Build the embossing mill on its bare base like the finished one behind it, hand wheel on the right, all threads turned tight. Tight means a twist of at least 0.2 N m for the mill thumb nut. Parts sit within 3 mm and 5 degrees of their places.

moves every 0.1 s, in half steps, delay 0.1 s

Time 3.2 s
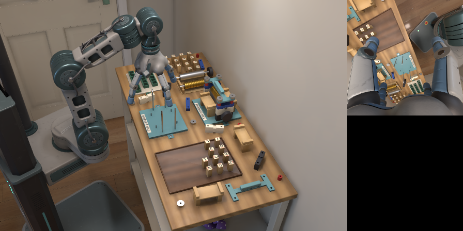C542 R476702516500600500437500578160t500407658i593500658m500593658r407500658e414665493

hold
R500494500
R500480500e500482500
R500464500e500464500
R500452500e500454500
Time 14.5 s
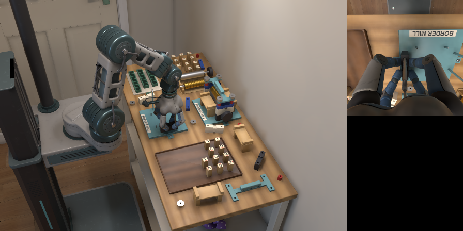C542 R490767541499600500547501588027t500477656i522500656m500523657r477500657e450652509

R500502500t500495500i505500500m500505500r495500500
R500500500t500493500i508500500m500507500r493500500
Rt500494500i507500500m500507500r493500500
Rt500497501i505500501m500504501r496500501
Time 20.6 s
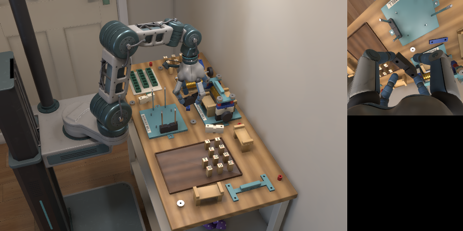C542 R510735550506599491585499552072t500454658i540500657m500546658r459500657e452651514

R394490582499524502500i502500500r498500500
R395494579499524502500
R407496571499520502500
R426496556499516502500m500497499
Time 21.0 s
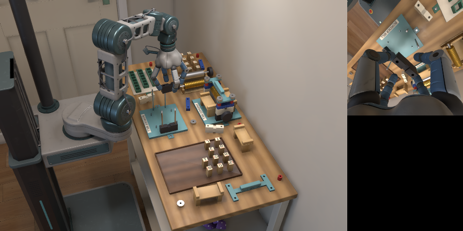C542 R489733566505599490593499537073t500454658i542500657m500546658r457500657e447649516

R447496541501512503500
R467498528
R484498513501504503500
R493500506m500496499
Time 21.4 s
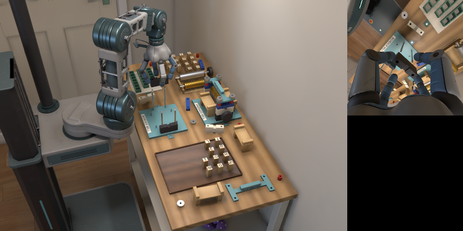C542 R479732574503599490595500530073t500454658i543500657m500546658r457500657e446649518

R497500501500500500500t500503499i499500500r501500500
hold
Rm500496499
Ri499500500m500495499r501500500
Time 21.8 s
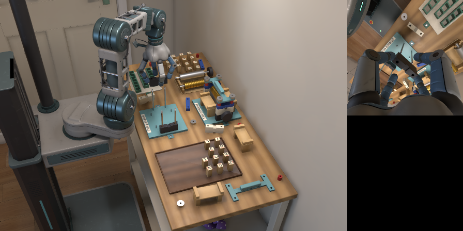C542 R479732574503599490595500530073t500455658i542500657m500546658r458500657e446649519

Ri499500500m500494499r501500500
Ri498500500r502500500
Ri499500500r501500500
Rm500495499
Ri501500500m500496499r499500500
R500502500t500502500i502500501
R501516503m500497500r498500501
R500530504
R499532502i501500500
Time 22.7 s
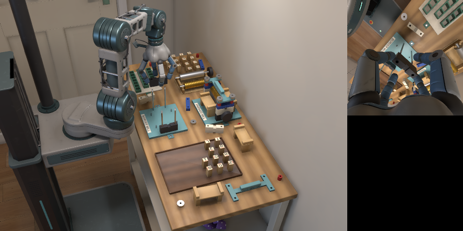C542 R479734575503599490595500530073t500454658i542500657m500546658r458500657e447649519

R500524500r499500500
R500526500
R500536500
R500556500e510510517
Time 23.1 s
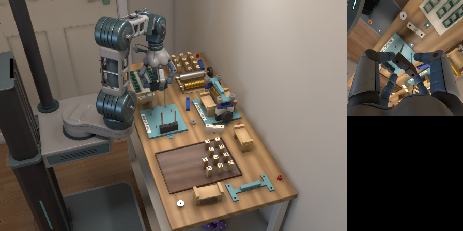C542 R479740575503599490595500530073t500454658i543500657m500546658r457500658e448649521

R501570498e514512525
R501578498e516514530
R500578500e517514533
R500570500m500497499e515514532
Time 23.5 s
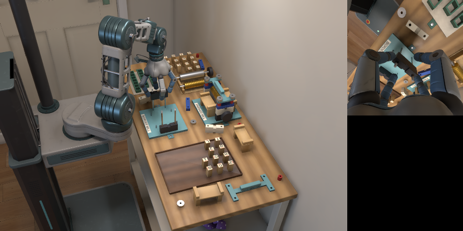C542 R479753575503599489595500530073t500454658i543500657m500546658r457500658e450651526

R498560499t500501500m500498500e515514527
R498544499m500499500e511510522
R500528500t500499500i501500500m500501500r499500500e508508512
R500510500t500497500i504500500m500503500r496500500e502502505
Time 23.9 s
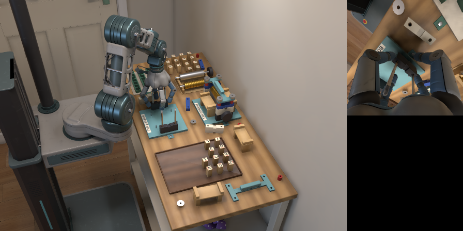C542 R479766575503599489595500530073t500454658i543500657m500547658r456500658e453654533

R500502500t500495500i506500500m500505500r494500500e497502501
Rt500495500i507500500r493500500
hold
Rt500499500
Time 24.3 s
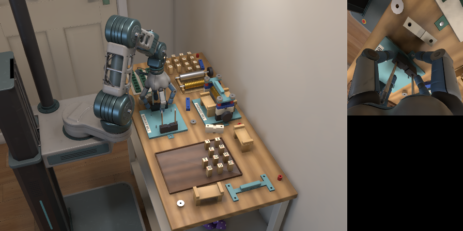C542 R479768575503599490595500530082t500449658i548500657m500551658r451500658e453655533

Ri502500500
hold
R500486500
R500460500m500500499
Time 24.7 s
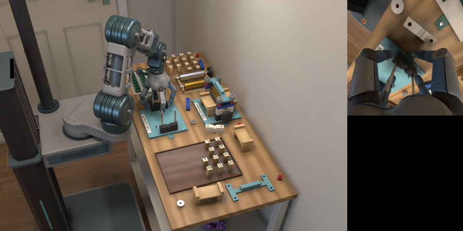C542 R479768575503599490595500530084t500448658i551500657m500552658r449500658e453655533

R500426500t500506499i495500500m500494499r505500500
R500394500t500506500
R503374503t500505500i495500500m500495500r505500500
R507366505499498502500t500505500i495500500m500495500r505500500
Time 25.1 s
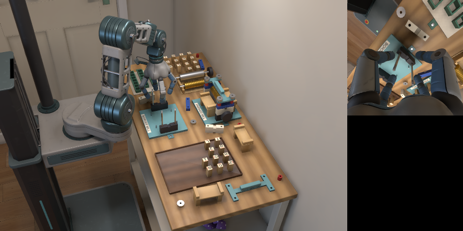C542 R479751575503599491595500530074t500453658i547500657m500547657r452500658e450651526

R519382518499490502500t500501500i499500500m500499500r501500500
R539412537501480503500t500505499i493500499m500494499r507500499
R561456559500468504500t500502500i497500500m500498500r503500500
R582502576502458505500t500505499i493500499m500493499r507500499
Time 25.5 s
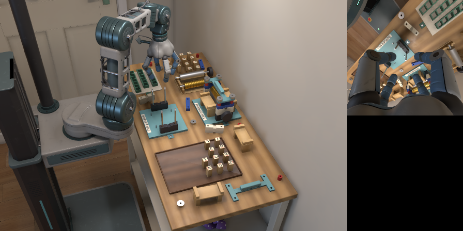C542 R483730578503600492593500537068t500457657i544500657m500544657r456500658e448650522

R592534587503452503500t500499500i501500500m500500501r499500500
R595544590506450502500t500499500i501500500r499500500
R594546589507450503500
R592552587507450503500m500501500e572556585
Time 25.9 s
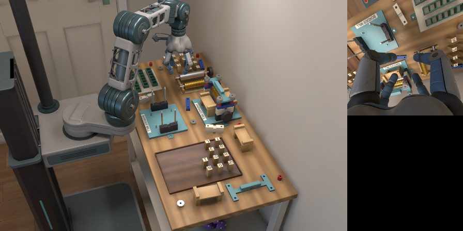C542 R503735597501600495574502567064t500458657i541500657m500541658r459500657e460655540

R582568576506456502500
R562590559504468500500
R544594541504478500500
R529580529504484500500
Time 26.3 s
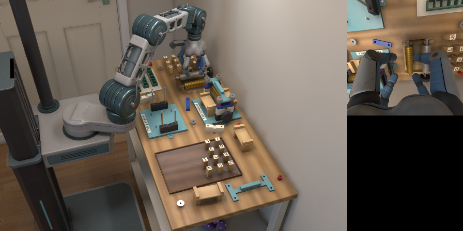C542 R518750611500600498553502585064t500458657i541500657m500542658r458500657e473666556

R521558517504490500500
R513538512503494499500
R506520507501496498500
R503508503
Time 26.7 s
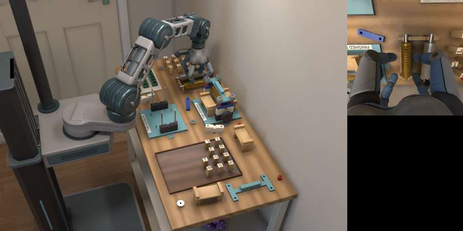C542 R522760614499600500547501588064t500458657i541500657m500542658r458500657e478673561

hold
hold
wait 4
R499518502
R499536502
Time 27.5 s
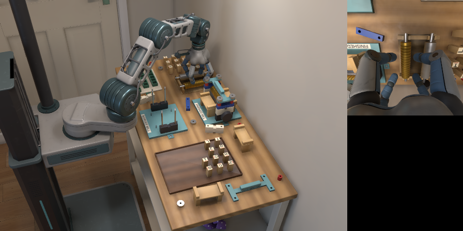C542 R522761614500600500546500589064t500458657i541500657m500542658r458500657e479673562

R499544502
R502538501t500505500i495500500m500494500r505500500
R500528500t500501500i498500500m500497499r502500500
R500518500t500508498i488500497m500487496r513500497
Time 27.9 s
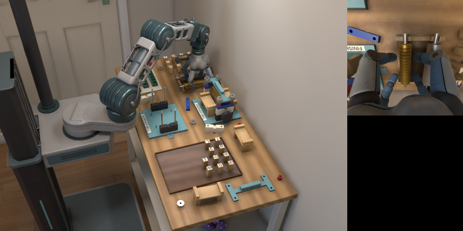C542 R522768615500600500546500589062t500459657i541500657m500541658r459500657e480676563

Rt500504500i496500500m500495500r504500500
R500502500t500503501r503500501
Rt500502502i504500502m500505502r497500502
Rt500504501i503500501m500504501r497500501
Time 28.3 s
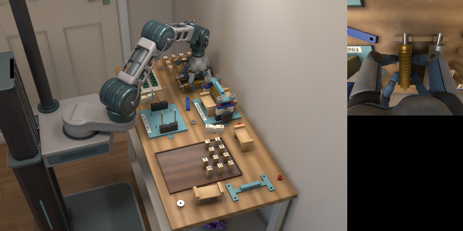C542 R522771615500600500546500589049t500465657i534500656m500533656r466500656e480677564

Rt500506498i491500498m500490497r510500497
R498500495t500513494i477500492m500476491r524500491
R495500485t500519491i468500486m500468485r532500485
R494498476t500516493i474500488m500473488r526500488
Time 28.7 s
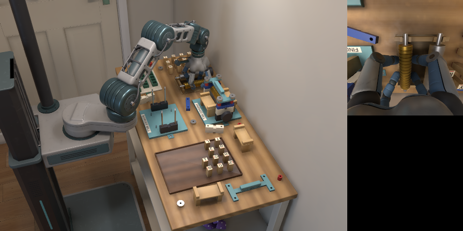C542 R522771615500600500546500589043t500469657i532500657m500532656r469500656e480677564

R494498472t500514494i476500489m500475489r523500489
R494498476t500513494i477500489m500476489r522500490
R495498481t500513495i477500490m500477490
R495498485t500506498i488500496m500488496r511500496
